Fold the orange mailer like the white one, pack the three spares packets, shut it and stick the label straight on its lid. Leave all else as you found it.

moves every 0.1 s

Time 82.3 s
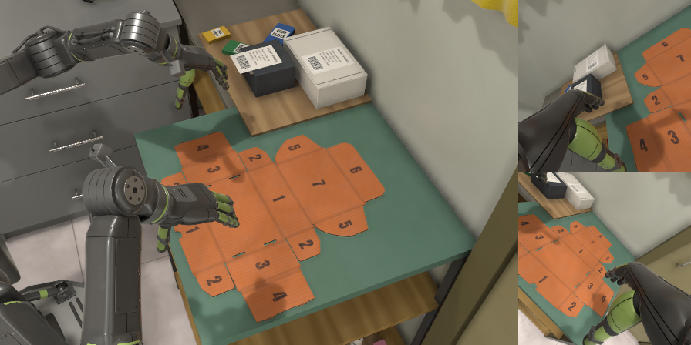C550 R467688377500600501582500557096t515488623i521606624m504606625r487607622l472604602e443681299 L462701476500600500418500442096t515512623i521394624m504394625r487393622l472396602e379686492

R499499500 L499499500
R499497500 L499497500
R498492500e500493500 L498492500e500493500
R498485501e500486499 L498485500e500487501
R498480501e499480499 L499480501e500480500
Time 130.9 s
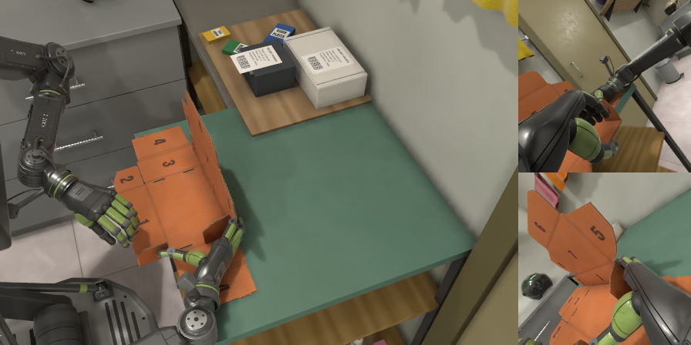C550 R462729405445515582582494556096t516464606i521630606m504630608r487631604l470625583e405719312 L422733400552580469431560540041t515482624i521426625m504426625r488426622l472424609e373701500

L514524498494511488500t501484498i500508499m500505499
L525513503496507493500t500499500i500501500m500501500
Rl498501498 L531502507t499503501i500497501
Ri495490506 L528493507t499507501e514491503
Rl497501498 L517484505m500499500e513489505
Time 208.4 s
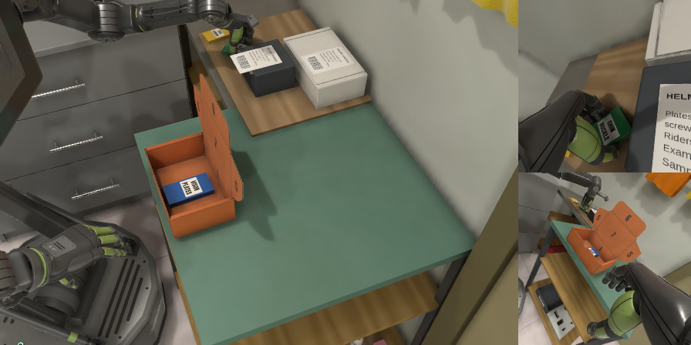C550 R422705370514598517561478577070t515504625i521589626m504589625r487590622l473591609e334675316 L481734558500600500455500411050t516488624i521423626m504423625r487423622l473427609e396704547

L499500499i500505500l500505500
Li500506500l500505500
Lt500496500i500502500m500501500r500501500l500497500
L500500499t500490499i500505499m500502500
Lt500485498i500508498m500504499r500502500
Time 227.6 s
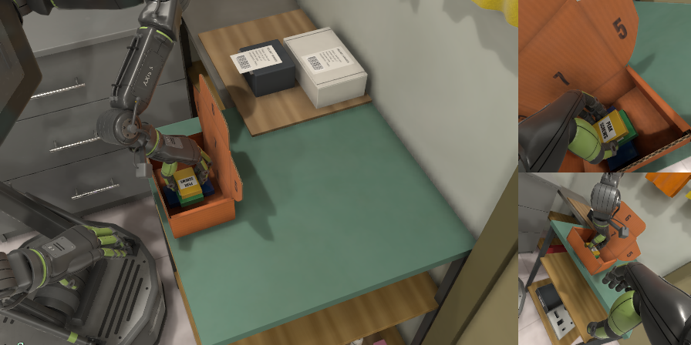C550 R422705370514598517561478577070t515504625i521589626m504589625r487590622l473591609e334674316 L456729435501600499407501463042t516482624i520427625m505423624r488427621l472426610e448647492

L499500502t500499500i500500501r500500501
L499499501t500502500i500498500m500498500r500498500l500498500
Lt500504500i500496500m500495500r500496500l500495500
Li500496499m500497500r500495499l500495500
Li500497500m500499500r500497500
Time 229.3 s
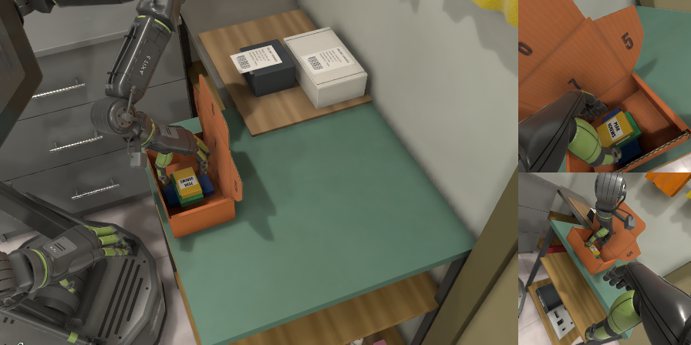C550 R422705370514598517561478577093t515493624i521602625m504601625r487602621l473599605e334674316 L454719435501600499407500463074t515497625i521407626m504408626r488408622l472407608e448640494

Rt501477489 L484453507501511499500t500529491i500474489m500470489r500471490l499475483
Ri500512492m500511493 L483468514501519498500t500523489i500484490l499482487
Rt498493495r500503497l499505496 L483484521502525498500t497513492i500489492m500488493l499489491
Rt499498498l499504496 L482495524502527498500t499506496i500494495r500494496e494488537
L483499524502528499500e491490538
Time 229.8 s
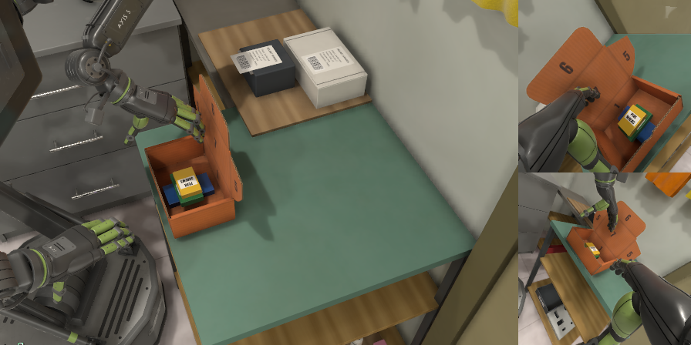C550 R422705370514598517561478577096t515471613i521623613m503623614r487623610l471617592e334674316 L445704443504600501400504500096t514529613i521378614m504377615r488379612l471381590e445629508

L484500522504527503500e488491538
L485501521506525507500r500499500e486492539
Rl500501499 L487501520507524511500
L488500520505524513500
L488500521502524514500
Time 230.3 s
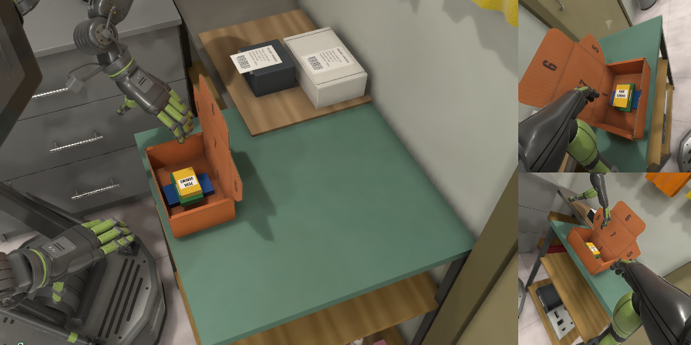C550 R422705370514598517561478577096t515471613i521623613m503623614r487623610l471619590e334675316 L437705455492599511412488546096t514530613i521377613m504376614r488376611l471381590e437625530

L487501522498524514500
L487501523493525512500
L486500523489525509500
L485499523486524505500e455527550
L486500522486522502500e455529542
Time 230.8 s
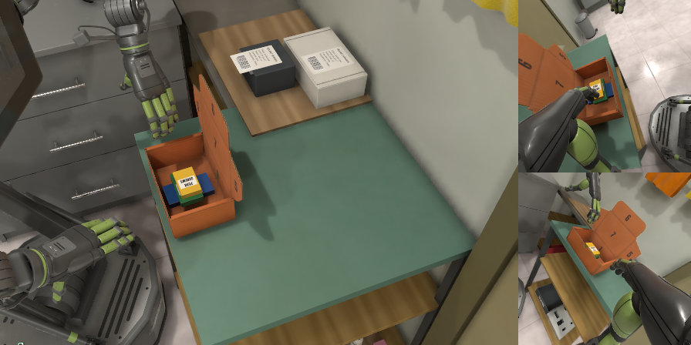C550 R422705370514598517561478577096t515471613i521623613m503623614r487623610l471620590e334675316 L429705466478597504446484582096t514530613i521377613m504376614r488376611l471381590e418633558

L492500514491514500500
L497500505
hold
hold
hold
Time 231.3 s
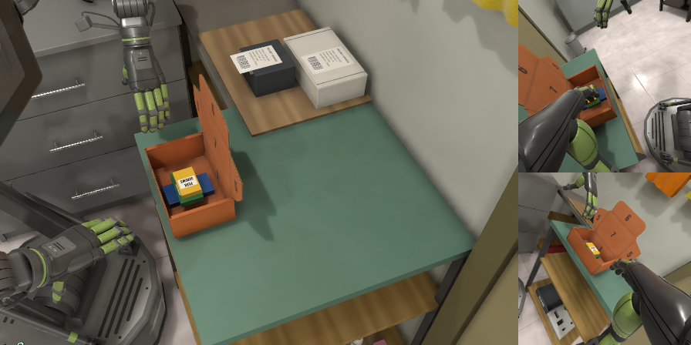C550 R422705370514598517561478577096t515471613i521623613m503623614r487623610l471620590e334675316 L426705470478597499456491589096t515530613i521377613m504376614r488376611l471381590e410638564

hold
L500500501
L501500500
L501500500
hold
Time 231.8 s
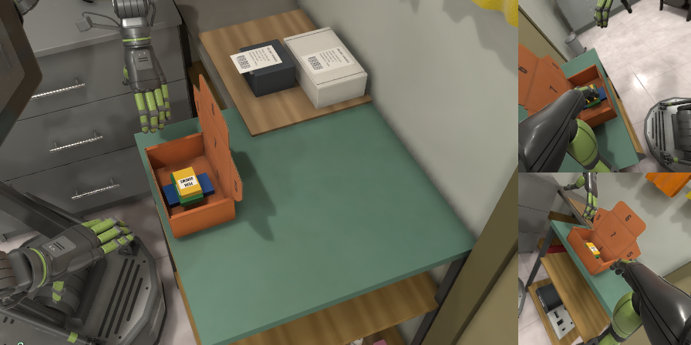C550 R422705370514598517561478577096t515471613i521623613m503623614r487623610l471620590e334675316 L427706470478597499456491589096t514530613i521377613m504376614r488376611l471381590e411638564

hold
Le499504502
Le498513503
Le498517503
Le498520502
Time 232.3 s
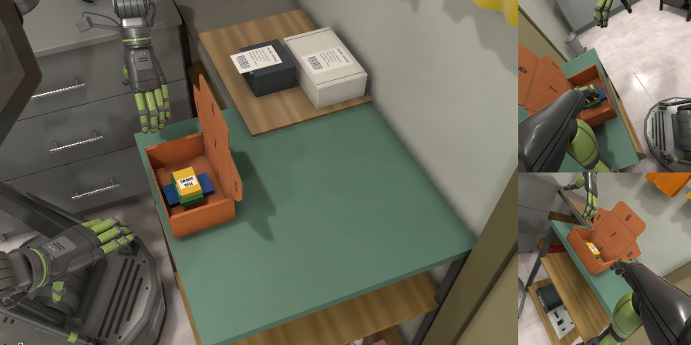C550 R422704370514598517561478577096t515471613i521623613m503623614r487623610l471620590e334674316 L427706470478597500456490589096t515530613i521377613m504376614r488376611l471381590e410643564

Le498518502
Re500501500 Le498517502
Le497515501
Le498515500
Le498516500
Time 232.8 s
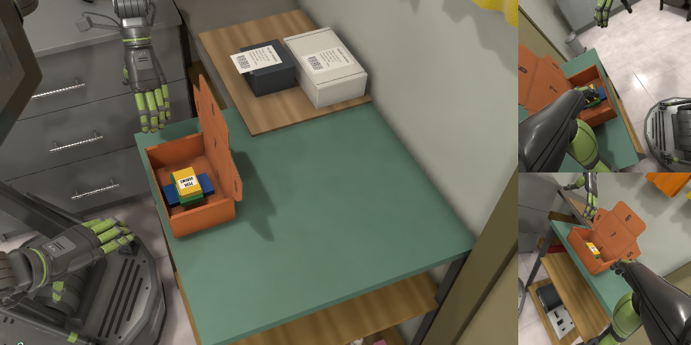C550 R422705370514598517561478577096t515471613i521623613m503623614r487623610l471620590e334675316 L427706470478597500456490589096t515530613i521377613m504376614r488376611l471381590e409652565

Le498518499
L499499499e498518500
Le499517498
Le498516499
Le497518499
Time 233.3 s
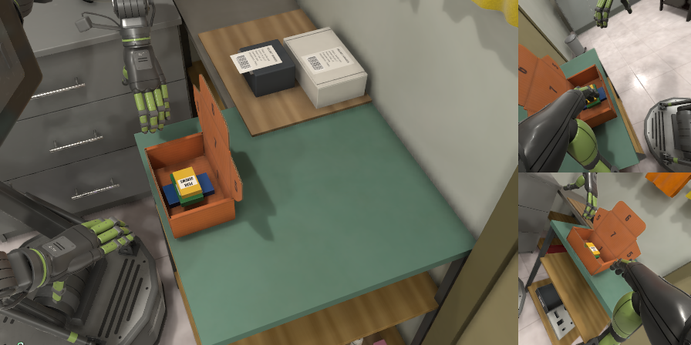C550 R422705370514598517561478577096t515471613i521623613m503623614r487623610l471620590e334675316 L426706470478597500456490589096t514530613i521377613m504376614r488376611l471381590e408661565

Le497519498
Le497521497
Le497522496
Le497524494
Le496528492
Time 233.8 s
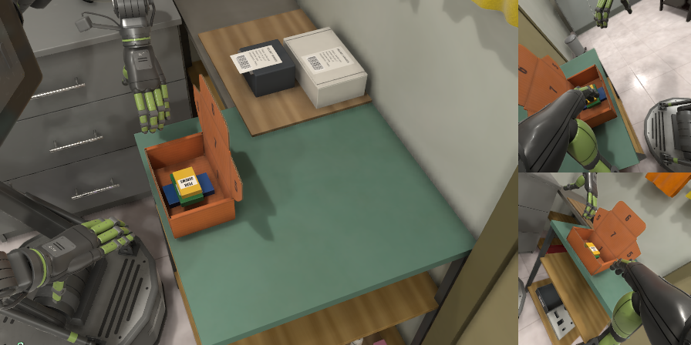C550 R422705370514598517561478577096t515471613i521623613m503623614r487623610l471620590e334675316 L426706470478597500456490589096t515530613i521377613m504376614r488376611l471381590e406673563

Le496529490
Le496530488
L501499501e495533485
L501499501500500500500e494535481
Le495535478
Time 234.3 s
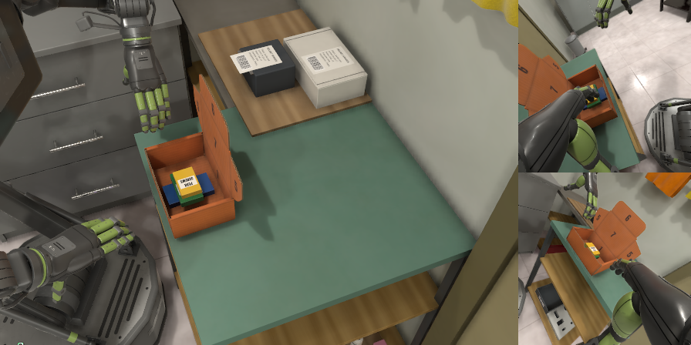C550 R422704370514598517561478577096t515471613i521623613m503623614r487623610l471620590e334674316 L427705470478597499456490589096t514530613i521377613m504376614r488376611l471381590e403690555

Le495536474
Le496531474
L500500500500500500500
hold
hold
hold
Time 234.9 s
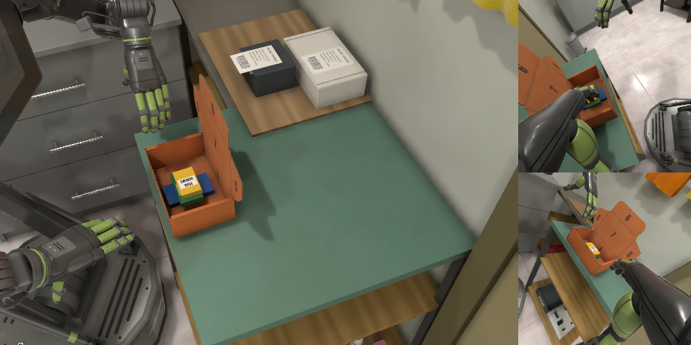C550 R422705370514598517561478577096t515471613i521623613m503623614r487623610l471620590e334674316 L427706470477597499456490589096t515530613i521377613m504376614r488376611l471381590e401702546

B500496507
B501488519
B502478534
B504470546
B505463557
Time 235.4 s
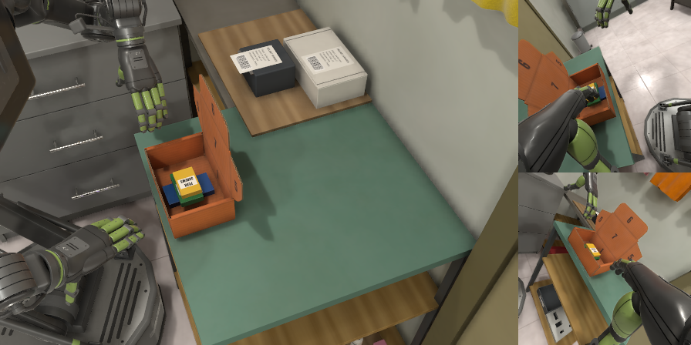C550 R428704369512598518553479582096t515471613i521623613m503623614r487623610l471620590e345675306 L423706469478597497448491585096t514530613i521377613m504376614r488376611l471381590e391701542

B506458565
B506455571
B507455573
B507456571
B506458566
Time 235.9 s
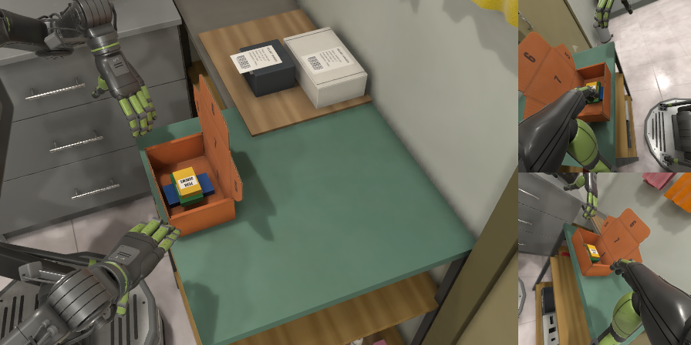C550 R447705367507598521530478593096t515471613i521623613m503623614r487623610l471620590e383674286 L416706462479597492428491568096t515530613i521377613m504376614r488376611l471381590e365701525

B505462559
B504469550
B503476538
B501485524
hold
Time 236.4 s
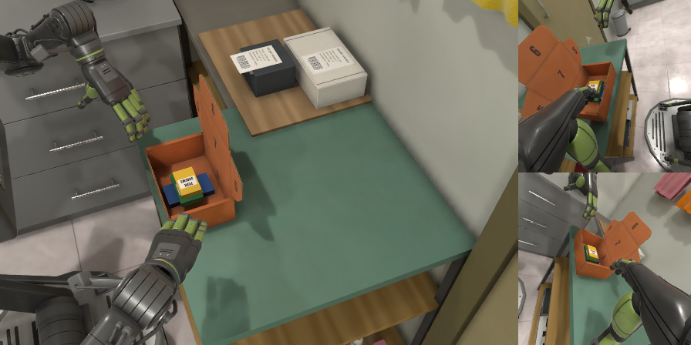C550 R459705369503598522514478597096t515471613i521623613m503623614r487623610l471620590e410674278 L412706457481597488417490555096t515530613i521377613m504376614r488376611l471381590e351701510

hold
hold
hold
hold
hold
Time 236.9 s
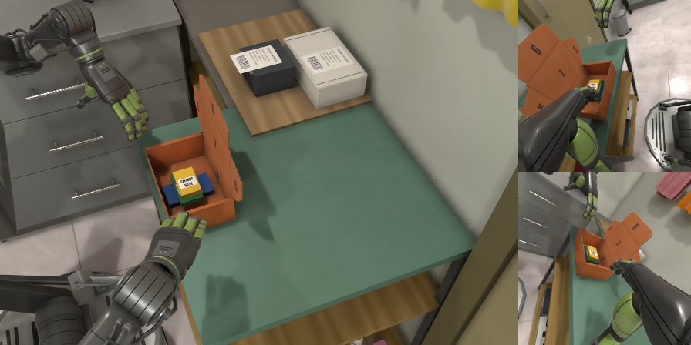C550 R458705369503598521514478597096t515471613i521623613m503623614r487623610l471620590e410674278 L412706458481597488417491555096t515530613i521377613m504376614r488376611l471381590e351701510

hold
hold
hold
R509501505499499500500 L508502493501505497500
R519504509499498500500 L516504486502510495500
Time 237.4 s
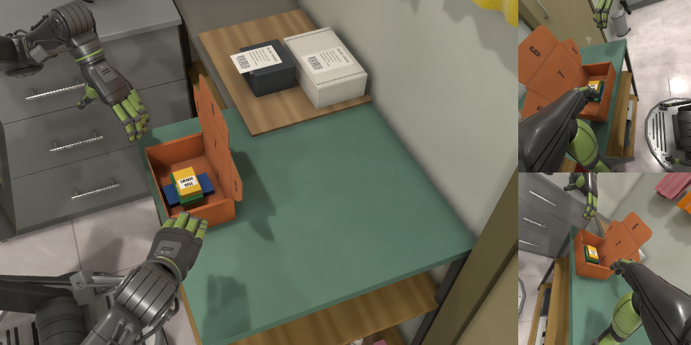C550 R460705370503598521513479597096t515471613i521623613m503623614r487623610l471620590e412672278 L413706456482598489419492558096t514530613i521377613m504376614r488376611l471381590e353702510

R524505509499497500500 L521505483503511494500
R524505508499498500500e523503511 L521506483503511494500
R529506510498498500500e522536524 L524507479503514492500
R535507514498497500500e527547535 L529508474503518490500
R541507517498496500500e532537540 L534509470504521489500
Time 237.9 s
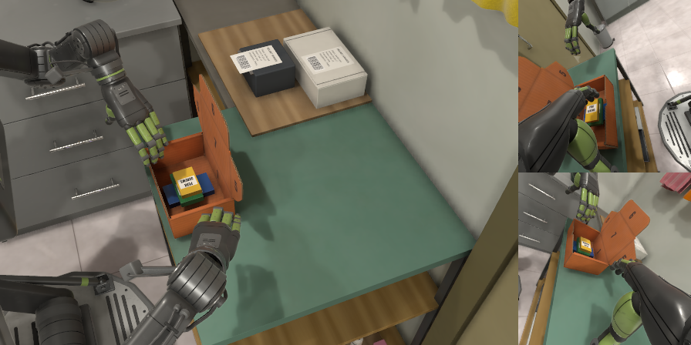C550 R476709375501598518508482598096t515471613i521623613m503623614r487623610l471620590e427679288 L427710445494600498436497577096t515530613i521377613m504376614r488376611l471381590e369705503

R545509519497495499500 L537511468505522488500
R541508522497495499500 L535516471504520488500
R528505526498496499500 L527525481503515491500
R512502529499498499500 L518532492501508495500
R497499529 L512537500500503498500
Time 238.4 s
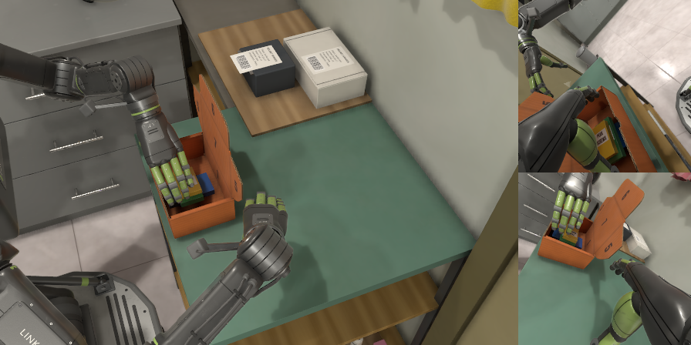C550 R493713387499599514500486599096t515471613i521623613m503623614r487623610l471620590e443689309 L445722433510599505463500593096t515530613i521377613m504376614r488376611l471381590e380708494

R491498523 L508537503
R494498511 L506534504
L504528503
L502519501e492507495
L500511501
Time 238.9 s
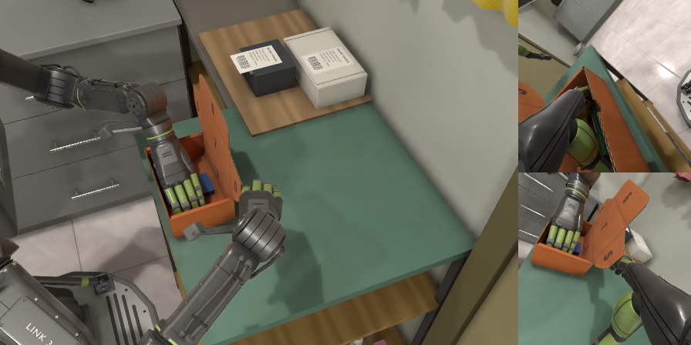C550 R492713393500599514500486599096t515471613i521623613m503623614r487623610l471620590e444690312 L448739434511599504463500593096t515530613i521377613m504376614r488376611l471381590e375711491

hold
R499499501 Lt501500500
Lm500501501
Lt501499500
Lm500502501
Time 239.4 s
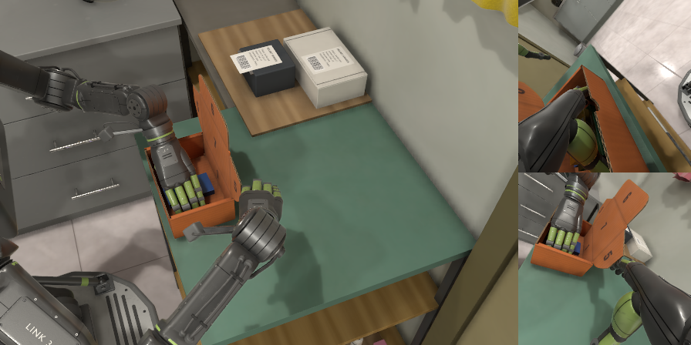C550 R492713393500599514500486599096t515471613i521623613m503623614r487623610l471620590e444690312 L448740434512599504463500593096t515530612i521377613m504376614r488376611l471381590e375712491

Lt501499500
L498502501t501500500i500499500
Lt501497502i500501501
Lt500494504i500503502m500503501
Lt501492505i500504502
Lt501493504
Lt501495503i500502501
L498505501t501496502m500502501
L498508501
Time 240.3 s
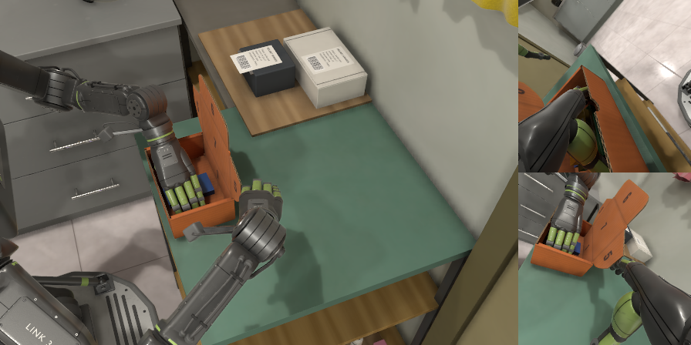C550 R491713393500599514500486599096t515471613i521623613m503623614r487623610l471620590e444690312 L448740434512599504463500593096t514530613i521378613m504377613r488376611l471381590e375712491

L498510501t501497502
R499499501 L498511501
L498512502t501495503
hold
hold
R488499497
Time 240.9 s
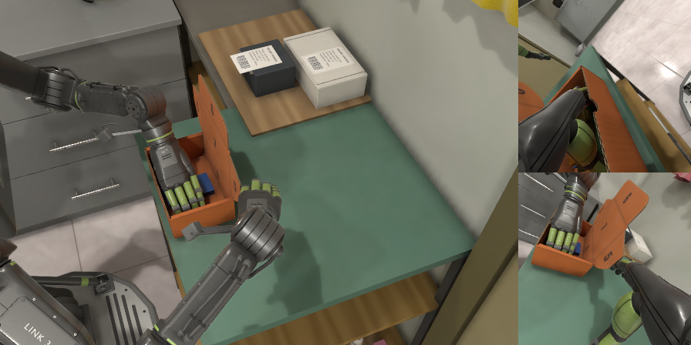C550 R491713393500599514500486599096t515471613i521623613m503623614r487623610l471620590e444690312 L448740434513599504463501593096t514530612i521378613m504377613r488376611l471381590e374712491

R476499493 L498513502
R472500493500501500500 L498514502
R472501496500502500500
R472501502500503500500 Lt501494504
R473500508500503500500
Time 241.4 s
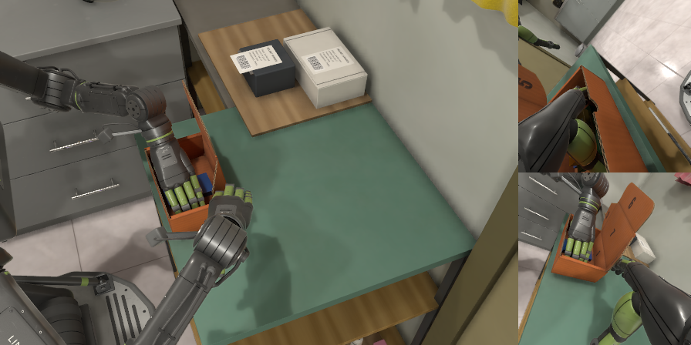C550 R477713391501599514504486599096t515471613i518622613m503623614r487623610l471620590e437690302 L448740433513599504463501593096t514531612i521378613m504377613r488376611l471381590e374712491

R474498513500503500500i504501500
R476496517500503501500i504502499
R480495522500503501500i505502499
R484495524500503500500
R487497526500503500500i503503499
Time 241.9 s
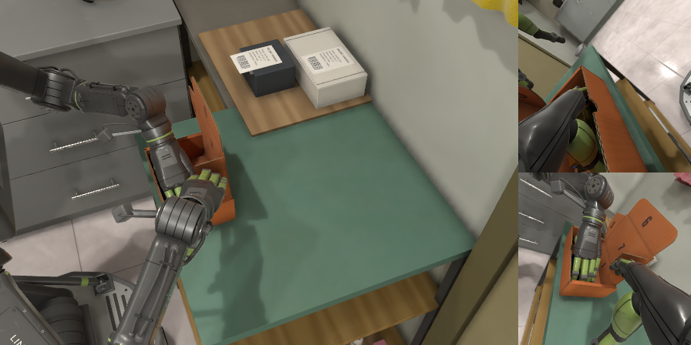C550 R465712400502599514511486598096t515471613i523623613m503621615r487623610l471620590e437693305 L448740433513599504463501593096t513531612i521378613m504377613r488376611l471381590e374712491

R490500528500503500500i499500500m502502499
R496503528500503500500m502503499
R501507527500503500500m501501500r501503499
R505508522500502500500i499500500
R508507516500501500500
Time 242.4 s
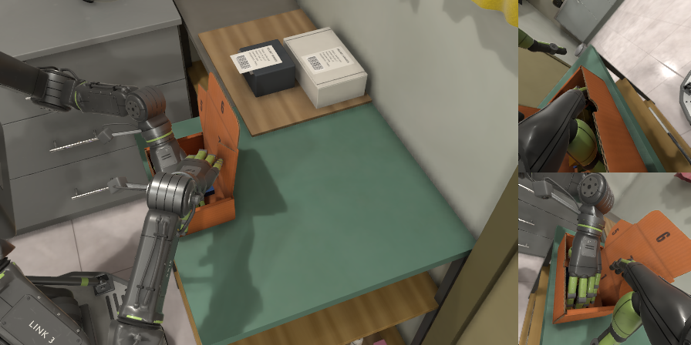C550 R463714414502599514517486598096t515471613i522623613m505624614r488624610l471619590e440699317 L448740433513599504463501593096t513531612i521378613m504377613r488376611l471381590e374712491

R508504509m499500500r500499500l500501499
R506501502
R501497492499499500500
R498494481499498500500
R499493470500497500500l499501499
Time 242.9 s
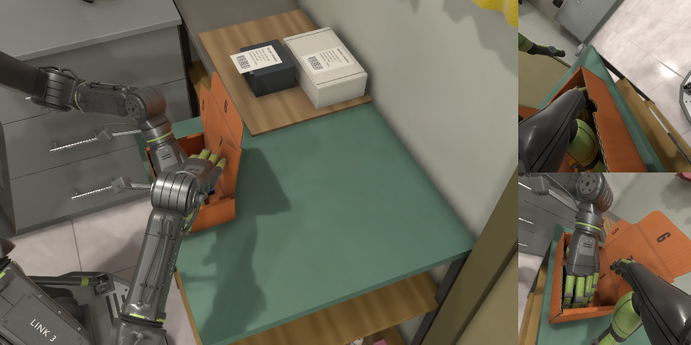C550 R464713412503599513515486598096t515470613i521623613m504624614r488623610l471620590e440698316 L448740434513599504463501593096t513531612i521378613m504377613r488376611l471381590e374712491

R503494464500496501500
R511498462500496501500
R518503464500498502500
R516505477501506507500l501500500
R510505492504515513500
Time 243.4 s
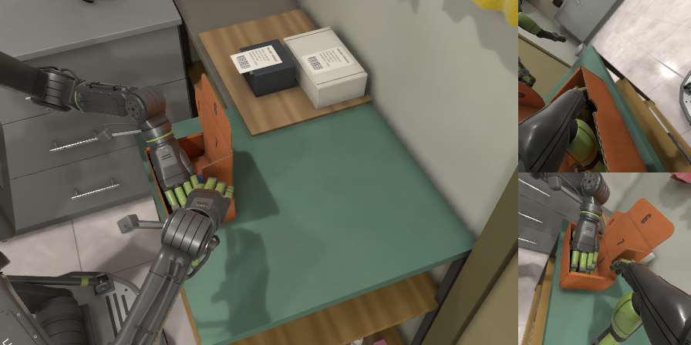C550 R469713394498599515515485598096t515470613i521623613m504624614r488623610l471620589e434690300 L448740433513599504463501593096t513531612i521378613m504377613r488376611l471381590e374712491

R504505505505520516500
R500505511505522517500
R499505514505523517500
R499504515505523517500
R498504514505523517500e491517509
